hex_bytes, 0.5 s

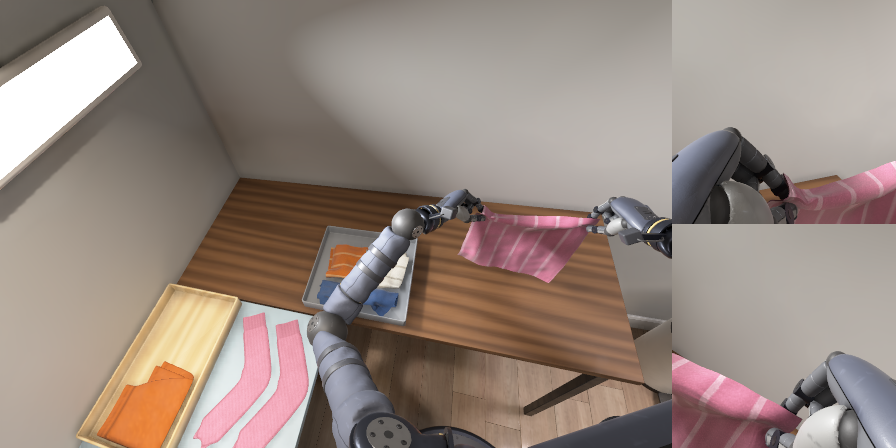R 511 689 475, -20 92 34, 12 -32 94, 0, tips 16 39 123, 17 54 124, 6 45 63, -10 43 56, -22 42 51. L 279 693 531, 80 59 -11, -33 27 -90, 0, tips 13 -43 122, 17 -52 123, 6 -45 63, -10 -43 56, -22 -42 51. Base. Camera 972, -11 78 61, 99 14 0

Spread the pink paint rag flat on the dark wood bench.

75F709A947767F976AFFF80080080080080080080080080080080080080080080059A8DF9D08327FF8F2FFF800800800800800800800800800800800800800800800800800800
